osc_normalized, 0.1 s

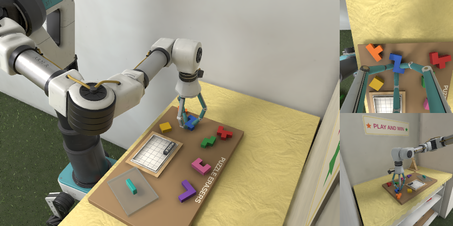R 487 70 41, 0 0 -100, 78 -62 0, 19, tips 0 -15 199, 14 9 199, -14 9 199. Camera 785 -675 800, -33 67 -66, 91 41 -4

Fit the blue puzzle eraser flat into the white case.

[-0.001, -0.001, 0.015, 0.000, 0.000, 0.000, 0.95, 0.000, 0.000, 0.000, 0.000, 0.000, 0.000, 0.000, 0.000, 0.000]
